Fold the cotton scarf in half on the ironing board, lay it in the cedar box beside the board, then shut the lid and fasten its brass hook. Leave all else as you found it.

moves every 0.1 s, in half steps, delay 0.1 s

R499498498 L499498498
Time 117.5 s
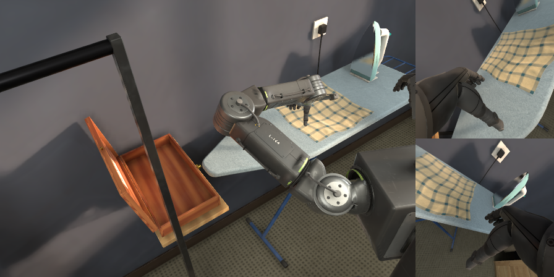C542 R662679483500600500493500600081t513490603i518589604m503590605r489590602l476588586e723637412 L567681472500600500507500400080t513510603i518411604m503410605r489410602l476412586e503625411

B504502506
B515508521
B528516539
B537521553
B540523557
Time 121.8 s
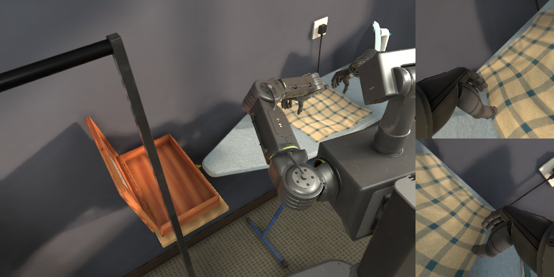C542 R629706544500600500454500589044t513511605i518567606m503568605r490568602l477570592e684649464 L572706515500600500546500411044t513489605i518432606m503432605r490432602l477430592e527640446

hold
L498498496
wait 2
R500504496 L498504496
R500510496 L499510498
R500524496 L501524497
R501534497 L503534496
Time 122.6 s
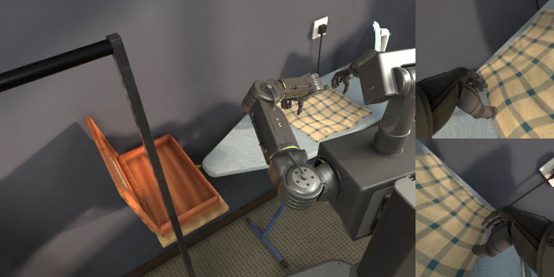C542 R629707544500600500454500589044t513511605i518567606m503568605r490568602l477570592e684649464 L572707515500600500546500411044t513489605i518432606m503432605r490432602l477430592e526640446

R503542496e492512506 L503542496
R502544495 L501542497
R502534495 L501534497e505532506
R500524496 L501524497500500500500e503530505
L501514497e502522504
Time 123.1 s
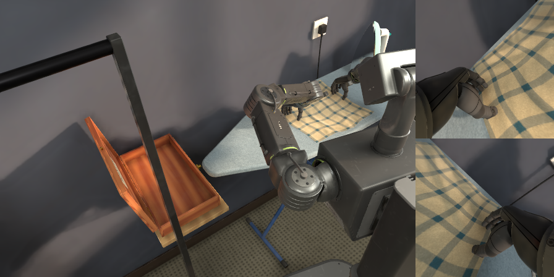C542 R629714544500600500454500589044t513511605i518567606m503568605r490568602l477570592e683651465 L572714515500600500546500411044t513489605i518432606m503432605r490432602l477430592e527646447

L498506496e502516504
hold
hold
hold
R499504498t500502500i500497500m500497500r500497500l500498500 Lt500498500i500503500m500503500r500503500l500503500
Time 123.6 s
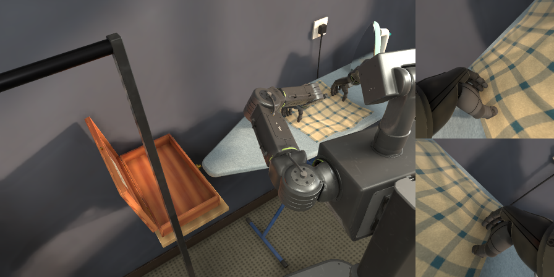C542 R629716544500600500454500589044t513511605i518568606m503568605r490568602l477570592e683652465 L573717514500600500546500411044t513489605i518432606m504432605r490432602l477430592e527648447

Rt500505500i500495500m500495500r500495500l500496500 L498504496t500495500i500505500m500505500r500505500l500506500
Ri500495500r500495500l500496500 Li500505500r500505500
Ri500495500m500495500r500495500l500496500 L499504498i500505500m500505500r500505500l500506500
Rt500505500i500494500m500495500r500495500l500496500 Lt500495500i500506500m500505500r500505500l500506500
Rt500505500i500494500m500495500r500495500l500496500 Li500506500m500505500r500505500l500505500
Rt500505500i500493500m500495500r500495500l500496500 Lt500495500i500507500m500505500r500505500l500505500
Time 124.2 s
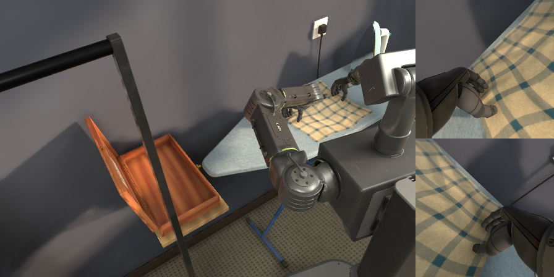C542 R629716544500600501454499589037t512514605i517564606m503562605r490561602l477564592e683652465 L573716514500600500546500411037t513487605i518436606m504438605r490439602l477438592e527648447

Rt500506500i500492500m500495500r500495500l500495500 L498504496498500501500t500494500i500508500m500505500r500505500l500505500
Rt500506500i500497499m500495500r500495500 Lt500494499i500503499m500505500r500505500l500505500
R502506495t500506500m500495500r500495500l500495500 Lt500494500m500505500r500505500l500505500
R502506495t500506500m500495500r500495500l500495500 Lt500494500m500505500r500505500l500505500
Rt500506500m500495500r500495500l500495500 Lm500505500r500505500l500505500
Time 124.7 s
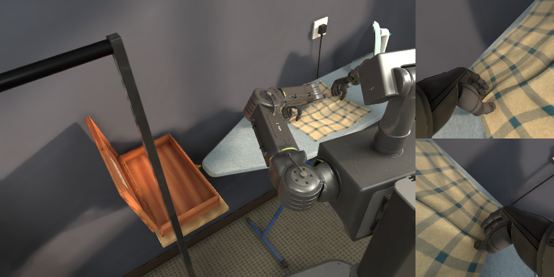C542 R629716544500600501454499589027t513520605i517562606m503555605r490554602l477558592e683652465 L572716515500600500546500411027t513481605i518438606m504444605r490445602l477445592e527648447

Rt500507499m500495500r500494500l500494500 L499504498t500494500m500505500r500505500l500505500
Rt500508499m500494500r500494500l500494500 Lt500493499m500506499r500505500l500505500
Rt500503499m500494500r500494500l500494500 Lt500493499i500499500m500506499r500505500l500505500
Rm500494499r500494500l500494500 Lt500497499m500505500r500506500l501505500
Rm500494499r500494500l500494500 Lm500504500r500506500l501505500
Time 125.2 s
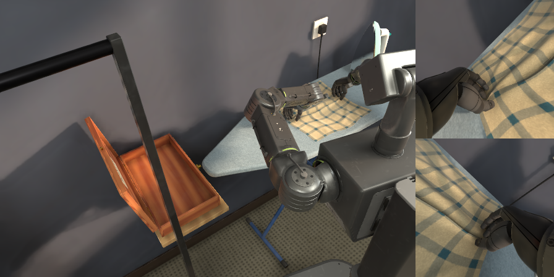C542 R630716543500600500454500589016t513525605i517560605m503547606r490545603l476549592e683652465 L573716514500600499546500411017t513476605i518440605m504453605r490454602l476454592e527648447

Rm500495500r500495500l501494500 Lm500504500r500506500l501505500
Rm500495500l501495500 Lm500505500
Rt500502500m500499500r500502500l500498500 Lm500505500l500502500
Rt501509498i500496500m500499499r500506499l500505499 Lm500503500r500500499
R501504497t501516495i500493499m500497498 Lt500491498i500503500m500501499r500493500l500492500
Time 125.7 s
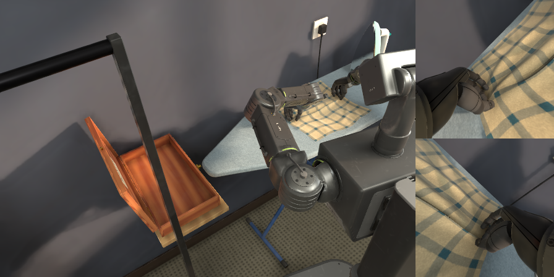C542 R629716544500600500454500589013t513525605i517560605m503541605r489539603l477541592e683652465 L573717514500600499546500411015t513476605i518440605m504458605r489461603l477460592e527648447

R501498497t502521493i500490498m501496498 L500496496t501484496i500507499m500502498r500493500l500493500
R502488495m501496498r500501500 L502488495t502480493i500509498m500503497
R503472489m501495498r500499500l500500501 L503472492i500509498m500504498r500499500
R504460487i500497500l500498500 L503460489t500489496m501506498r500501500l500501500
R502458487t500504499i500497499m500497499r500498500l500498500 L502458487
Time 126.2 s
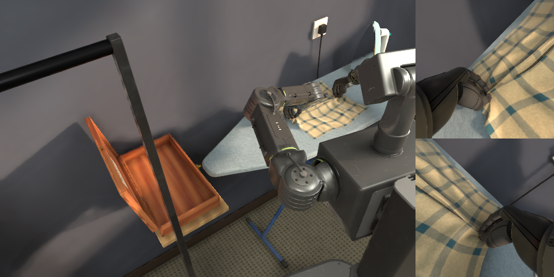C542 R630715543500600500454500589000t515542600i517551604m504538604r489545602l477547592e684651464 L573715514500600499546500411000t515460600i518448604m503460604r490455602l477453592e527647447

R502466490m500497499 L501468488i500503499r500502500
R501480493t498492505i500500502m499500502r500496500l500495500 L501482493t499494498i500504499m500505498l500501500
Rt498493505i500500502r500496500 Ll500501500
Rt498495504i500498501r500496500 Lr500501500
Rt499499501i500494500m500505500r500501500l501501500 Lt499493497i499505499r500501500l500502500
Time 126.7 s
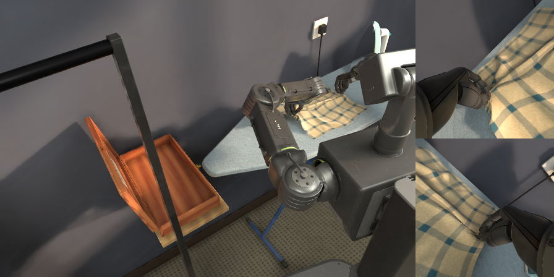C542 R631709542500600500454500589000t514538603i518551606m503537605r489541602l476542592e686649463 L574709513500600500546500411000t516459601i518448604m504464604r489457602l477455592e526644446

Ri500494500l501503500 Lr500502500
Rt499499500i500494500r500503500 Lm500501500
Rt499501500i500498499m500501500l500502500 Li500505499
Rt499504499i500498499
Ll500501500
